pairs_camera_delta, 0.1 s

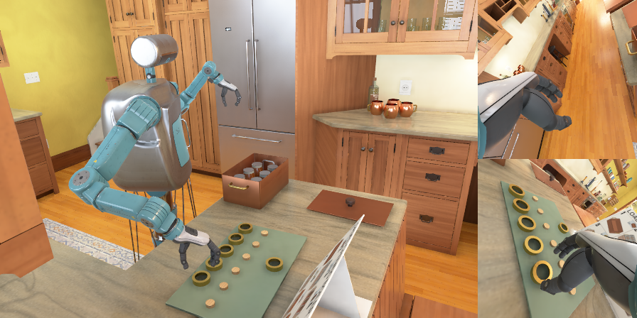R -118 310 1058, 6 93 36, 98 -12 15, 64, tips 15 7 124, 24 86 126, 6 87 125. L -43 -305 1957, 5 93 36, -99 10 -11, 44, tips 15 -18 124, 24 -76 125, 6 -76 126. Base. Camera 735, -5 -93 -36

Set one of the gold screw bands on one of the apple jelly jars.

R: position x=+1 y=+8 z=+3 rotation rx=-0.1 ry=+0.0 rz=+0.1 grip=+1 thumb thumb_x=+0 thumb_y=+0 thumb_z=+0 index index_x=+0 index_y=+0 index_z=+0 middle middle_x=+0 middle_y=+0 middle_z=+0 | L: position x=+0 y=+0 z=+0 rotation rx=+0.0 ry=+0.1 rz=+0.1 grip=+1 thumb thumb_x=+0 thumb_y=+0 thumb_z=+0 index index_x=+0 index_y=+0 index_z=+0 | base forward=+0 left=+0 turn_left=+0.0
